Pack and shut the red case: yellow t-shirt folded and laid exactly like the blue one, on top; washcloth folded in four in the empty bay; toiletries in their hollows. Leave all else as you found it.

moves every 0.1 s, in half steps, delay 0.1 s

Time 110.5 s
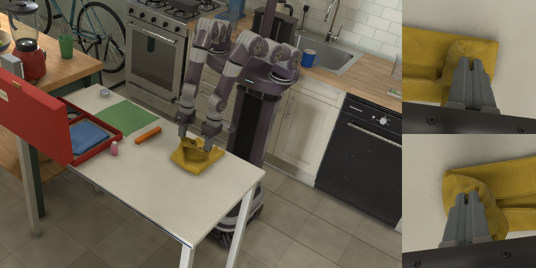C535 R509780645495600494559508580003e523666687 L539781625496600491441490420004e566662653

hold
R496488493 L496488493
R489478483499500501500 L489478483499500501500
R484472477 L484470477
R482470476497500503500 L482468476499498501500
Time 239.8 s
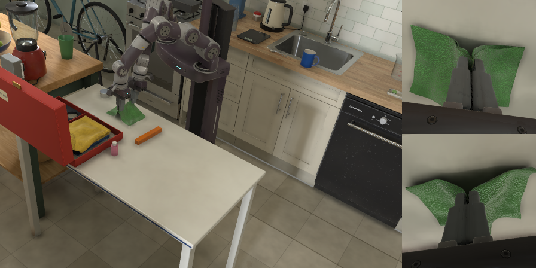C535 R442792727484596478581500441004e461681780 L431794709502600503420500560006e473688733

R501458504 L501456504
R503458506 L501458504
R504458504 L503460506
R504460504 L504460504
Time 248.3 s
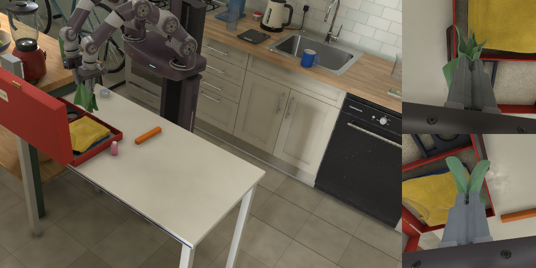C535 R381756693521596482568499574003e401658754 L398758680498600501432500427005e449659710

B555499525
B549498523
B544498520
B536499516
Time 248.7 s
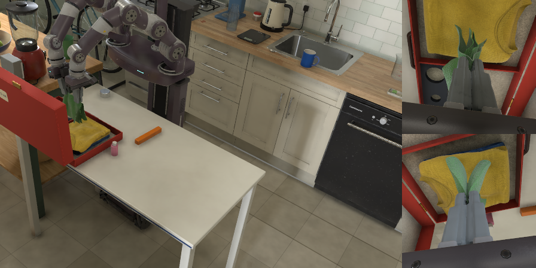C535 R372756670522596483562499578003e387658731 L390758658498600501437500422005e439659691

B527499512
B518499509
B509500505
hold
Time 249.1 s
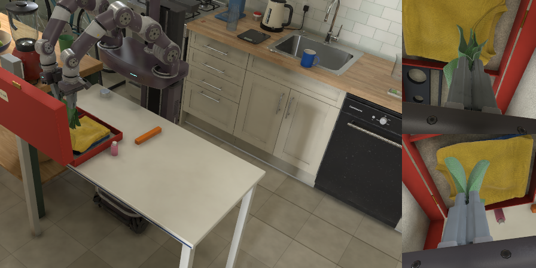C535 R369756659523596484559499580003e380658719 L387758647498600501440500420005e434658681

hold
hold
hold
hold
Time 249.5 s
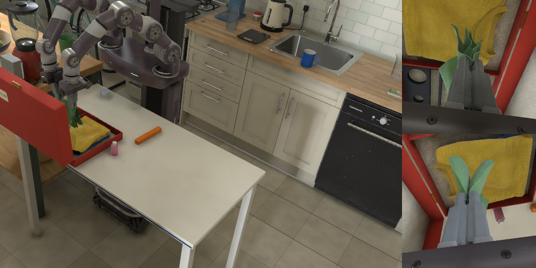C535 R369756659522596484559500581003e380658718 L387758648498600501440500420005e434659680

hold
hold
hold
hold
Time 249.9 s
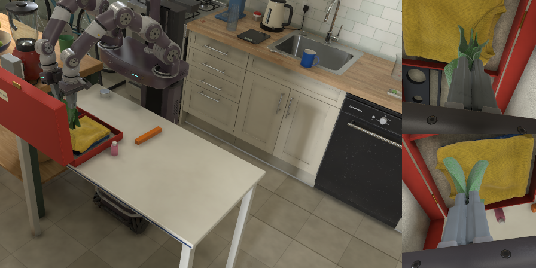C535 R369756659523596484559499580003e380658718 L387758647498600501440500420005e433659680

hold
hold
hold
L501498501
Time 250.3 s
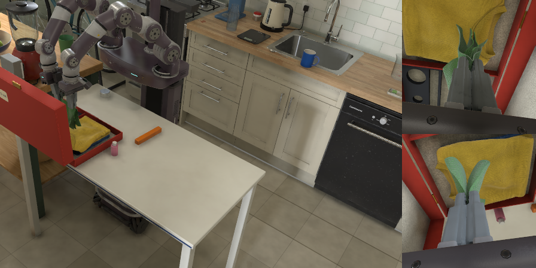C535 R369756659523596484559499580003e380658718 L387758647498600501440500420005e433659680

hold
hold
hold
hold
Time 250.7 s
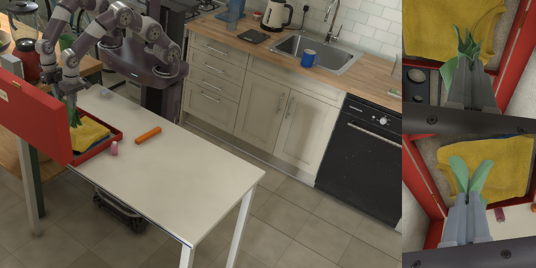C535 R369756659523596484559499580003e380658718 L387758647498600501440500420005e433659680

hold
hold
hold
hold
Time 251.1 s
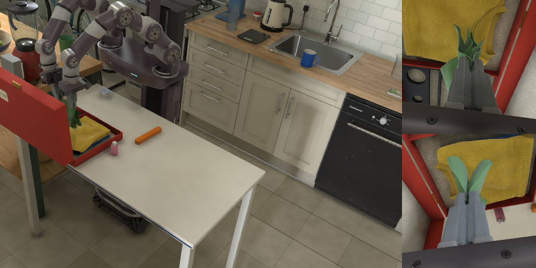C535 R369756659523596484559499580003e380658718 L387758647498600501440500420005e433659680

R487498507497500503500 L488498508497500503500
R473498512494502508500 L474498514494498508500
R464500518493504510500 L464498518493498510500
R463500519493502510500 L463498519493498510500
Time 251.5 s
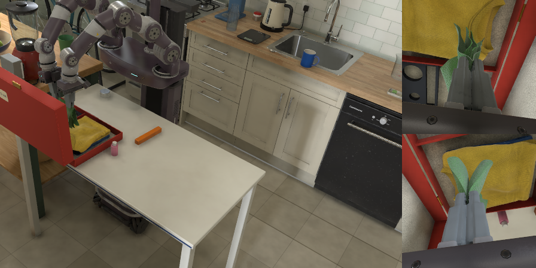C535 R365756660519596481560504580003e379657719 L383758649495600499441496420005e433659681

R461500517491502511500 L459498517491500511500
R459500515493504513500 L459500517490500512500
R456502517491504514500 L456500517491498514500
R456502517491504514500 L454500519491498514500
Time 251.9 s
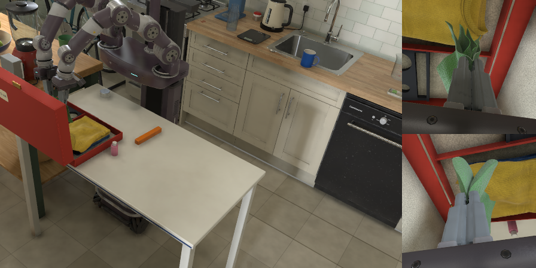C535 R356756664511596475561513578003e377656723 L374758652487599492442486420005e430659685

R453502517490504512500 L453500517490498512500
R452502516488504514500 L453502517488498514500
R450506517487502515500 L450504517487498515500
R447506517488504517500 L447504517488498517500
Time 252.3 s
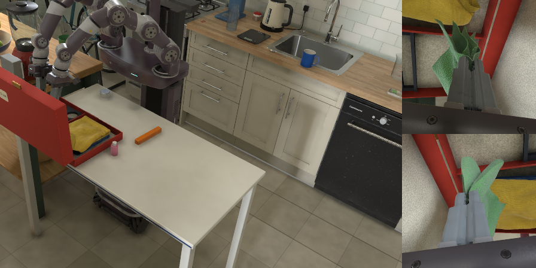C535 R346758667501595467562525575003e374655726 L364759656478596484445475421005e427661689

R444506517488504517500 L444506517487498518500
R446510516488504517500 L446508516487498518500
R453512512487504515500 L452512513487498515500
R460514508488502514500 L459514509490498512500
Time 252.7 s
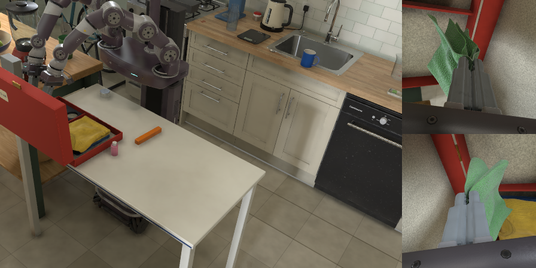C535 R334760671490591459560538570003e371656730 L352761659468591475450461423005e422664693

R467518503490502510500 L469518502491498511500
R477522499493502507500 L477522497491500508500
R485528495494502506500 L485528495493500504500
R489532494496502504500 L486532494496498504500
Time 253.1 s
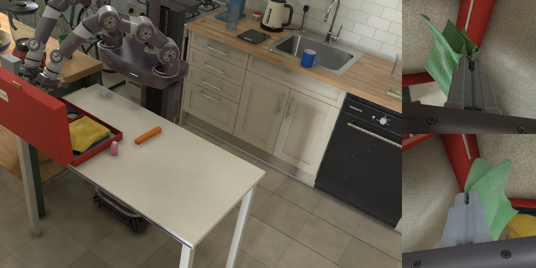C535 R327764671484587454558546567003e368661732 L345766659462587469453454425005e418670694

R492534494496500504500 L489534494496498504500
R492532494 L492532494496500504500
R497520497 L499520496
hold
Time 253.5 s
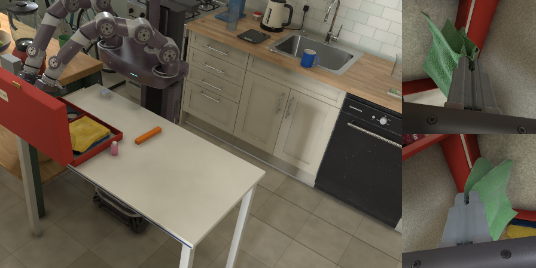C535 R324772670482586452557549566003e367670731 L342774658461586467454451426005e415677694

R504498502499500501500 L504498502
R504496502
R503496500
hold
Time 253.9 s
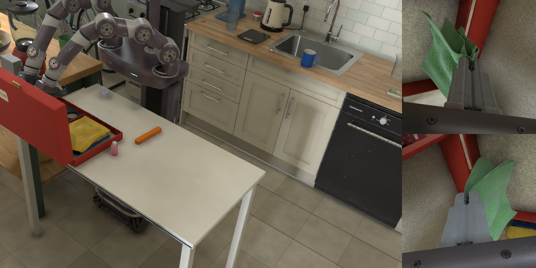C535 R324772670481585452557550565003e367671731 L342774658461586467454450426005e415678694

hold
R504498499 L504498499
L506498497
R504498499
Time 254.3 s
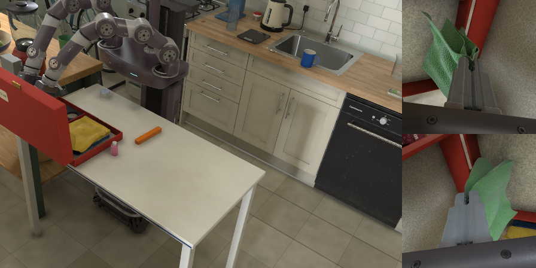C535 R324772670481586452557549565003e367671731 L342774658461586467454450426005e415678694

hold
hold
hold
hold
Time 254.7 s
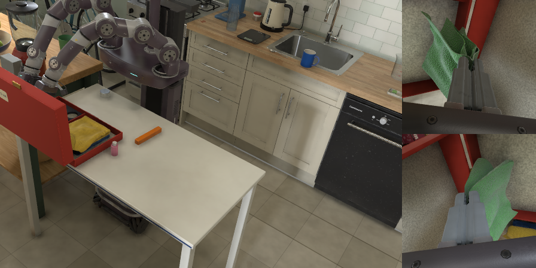C535 R325772669481586452557549565003e367671731 L343774658461586467454450426005e415678694

hold
hold
hold
hold
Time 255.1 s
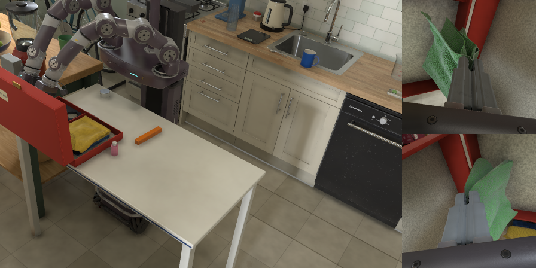C535 R325772669481586452557549565003e367671731 L343774658461586467454450426005e415678694

hold
hold
hold
R494498494 L494498494
R489500488501502501500 L489500488
